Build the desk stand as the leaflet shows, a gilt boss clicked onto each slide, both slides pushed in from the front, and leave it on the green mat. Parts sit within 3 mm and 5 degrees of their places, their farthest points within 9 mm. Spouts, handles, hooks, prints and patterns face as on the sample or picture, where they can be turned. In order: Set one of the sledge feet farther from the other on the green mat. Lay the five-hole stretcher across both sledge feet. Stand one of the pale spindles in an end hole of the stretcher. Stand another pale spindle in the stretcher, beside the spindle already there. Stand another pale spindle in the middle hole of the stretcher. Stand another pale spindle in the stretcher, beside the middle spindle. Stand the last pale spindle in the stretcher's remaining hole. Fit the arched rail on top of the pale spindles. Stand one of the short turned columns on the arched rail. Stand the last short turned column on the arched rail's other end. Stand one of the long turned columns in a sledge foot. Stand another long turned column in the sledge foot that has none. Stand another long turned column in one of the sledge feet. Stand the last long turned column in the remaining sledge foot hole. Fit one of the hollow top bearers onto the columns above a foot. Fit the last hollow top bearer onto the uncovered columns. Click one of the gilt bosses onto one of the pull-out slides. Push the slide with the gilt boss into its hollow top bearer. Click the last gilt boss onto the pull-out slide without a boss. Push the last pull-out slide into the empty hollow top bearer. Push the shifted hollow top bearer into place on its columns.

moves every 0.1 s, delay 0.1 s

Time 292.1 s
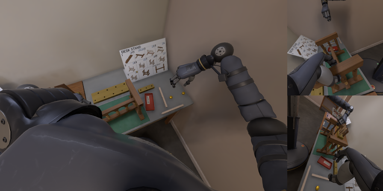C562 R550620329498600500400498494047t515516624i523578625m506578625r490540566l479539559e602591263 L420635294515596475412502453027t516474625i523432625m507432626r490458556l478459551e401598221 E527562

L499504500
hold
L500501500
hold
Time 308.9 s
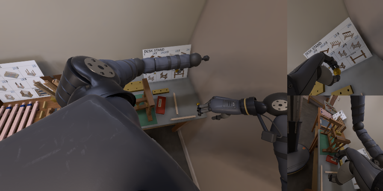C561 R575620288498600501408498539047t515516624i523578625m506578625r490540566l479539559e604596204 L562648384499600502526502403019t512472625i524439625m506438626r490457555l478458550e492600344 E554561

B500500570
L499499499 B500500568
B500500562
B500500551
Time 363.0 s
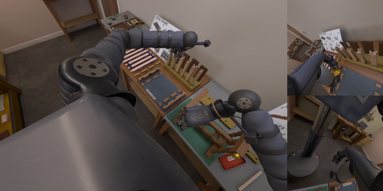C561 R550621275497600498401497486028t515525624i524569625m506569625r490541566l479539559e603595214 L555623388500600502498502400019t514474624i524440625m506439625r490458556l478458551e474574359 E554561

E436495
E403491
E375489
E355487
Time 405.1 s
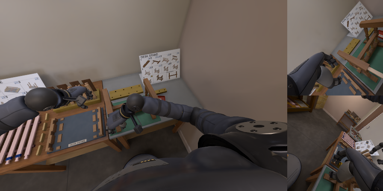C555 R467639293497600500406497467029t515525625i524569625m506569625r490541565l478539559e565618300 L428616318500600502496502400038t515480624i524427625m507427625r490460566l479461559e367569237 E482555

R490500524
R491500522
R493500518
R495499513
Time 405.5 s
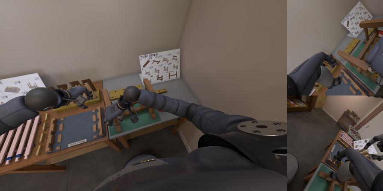C555 R463639303497600500406497467029t515525625i524569625m506569625r490541565l478539559e561616304 L428616318500600502496502400038t515480624i524427625m507427625r490460566l479461559e367569237 E482555

R497499508
R498500505
R499500503
hold
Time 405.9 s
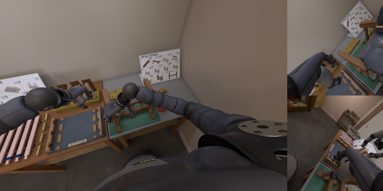C555 R461639306497600500406497467029t515525625i524569625m506569625r490541565l478539559e559615306 L428616318500600502496502400038t515480624i524427625m507427625r490460566l479461559e367569237 E482555

R500500501
hold
hold
hold
R501499497 L495500498
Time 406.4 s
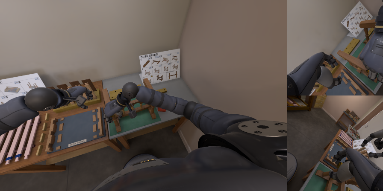C555 R461639306497600500406497467029t515525625i524569625m506569625r490541565l478539559e559615306 L428616318500600502496502400038t515480624i524427625m507427625r490460566l479461559e367569237 E482555

R502498495 L488500496
R503492494 L480500493
R502486496t500496500i500504500m500504500 L474500491
R495479506500498500500t500493500i500507500m500507500 L476499492
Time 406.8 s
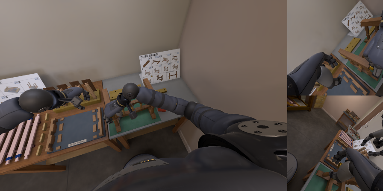C555 R462638305497600500406497467029t515525625i524569625m506569625r490541565l478539559e559615306 L423616317500600502496502400038t515480624i524427625m507427625r490460566l479461559e366567232 E482555

R486478517500497500500 L484499495
R478485528500497500500m500504500 L492500499
R474494532499497500500t500498500
R479500526499497500500
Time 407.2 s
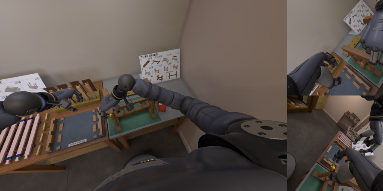C555 R457630311497600500407497464042t515518625i524576625m506576625r490541565l478539559e553610312 L416616315500600502496502400038t515480624i524427625m507427625r490460566l479461559e365565226 E482555

R487503516500498501500
R494502507
hold
hold
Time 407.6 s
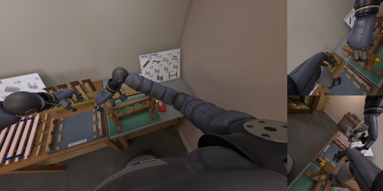C555 R450631319497600499408496461044t515517625i524576625m506577625r490541565l478539559e546607314 L416616314500600502496502400038t515480624i524427625m507427625r490460566l479461559e365565225 E482555

hold
hold
hold
R500503500
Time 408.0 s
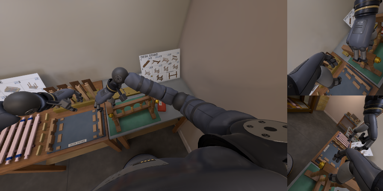C555 R450630319496600499408496461044t515517625i524576625m506577625r490541565l478539559e546607314 L416616314500600502496502400038t515480624i524427625m507427625r490460566l479461559e365565225 E482555

R501506500
R501510500
R501514500
R500516500
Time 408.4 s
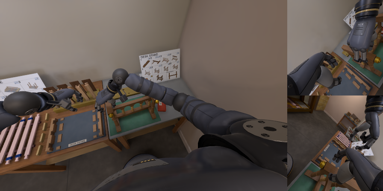C555 R450633319496600499408496461044t515517625i524576625m506577625r490541565l478539559e546608313 L416616315500600502496502400038t515480624i524427625m507427625r490460566l479461559e365565226 E482555

R500516500
R500512500
R500507500
hold
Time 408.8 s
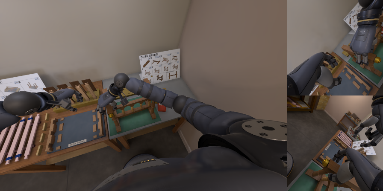C555 R450639319496600499408496461044t515517625i524576625m506577625r490541565l478539559e547610311 L416616315500600502496502400038t515480624i524427625m507427625r490460566l479461559e365565225 E482555

hold
Rt500505500i500496500m500496500
Rt500506500i500495500m500495500
Rt500506500i500495500m500495500
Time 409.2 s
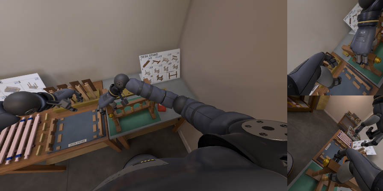C555 R450640319496600499408496461039t515520625i524574625m506574625r490541565l478539559e547610311 L416616314500600502496502400038t515480624i524427625m507427625r490460566l479461559e365565225 E482555

Rt500505500i500495500m500495500
Rt500500499i500495500m500495500
Rt500499500i500495500m500495500
Ri500497500m500495500
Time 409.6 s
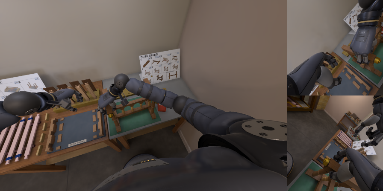C555 R450640319496600499408496461030t515523624i524568626m506568625r490541565l478539559e547610311 L416616314500600502496502400038t515480624i524427625m507427625r490460566l479461559e365565225 E482555

Ri500501500m500495500
R501500500t500505499i499498499m500498499
Rt501515497i499493499m500496498r500500498l501501498
Rt502523494i499489497m500492496r500500497
Rt502523494i499489497m500489496l501501497
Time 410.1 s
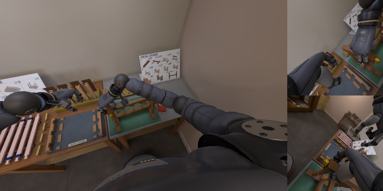C555 R450640319496600499408496461027t515523624i523566625m506566625r490541565l478539559e547610311 L416616315500600502496502400038t515480624i524427625m507427625r490460566l479461559e365565226 E482555

Rt502523493i498487496m499488495r500500497
Rr500500497l500500498
Rl500500498
Rr500500497l500500498
hold
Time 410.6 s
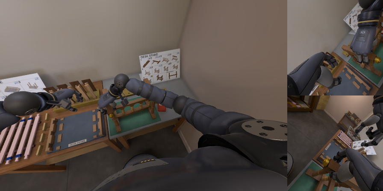C555 R450640319496600499408496461025t515525624i523565625m506565625r490541560l479540555e547610311 L416616315500600502496502400038t515480624i524427625m507427625r490460566l479461559e365565226 E482555

Rr500501497l500501498
hold
R500500499
R500500498r500501499l500501498
R500500497
R501500496
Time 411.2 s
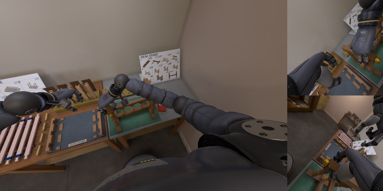C555 R450640319496600499408496461025t515525624i523565625m506565625r490542557l478541552e547610311 L416616314500600502496502400038t515480624i524427625m507427625r490460566l479461559e365565225 E482555

R501500496m500489496r500501499 L500500499
R501500496
R500500496
R500500496
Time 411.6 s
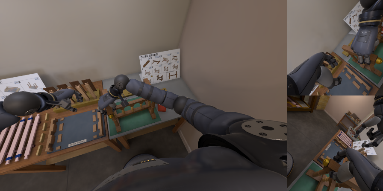C555 R450640317496600499408496461025t515525624i523565625m506565625r490543556l478542551e547610310 L416616314500600502496502400038t515480624i524427625m507427625r490460566l479461559e365565225 E482555

hold
R501500498
hold
hold
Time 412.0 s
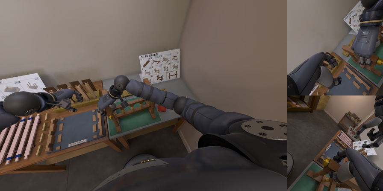C555 R450640316496600499408496462025t515525624i523565625m506565625r490543556l478542551e548611310 L416616314500600502496502400038t515480624i524427625m507427625r490460566l479461559e365565225 E482555

hold
R500500499
hold
R500500498
hold
R500500498
hold
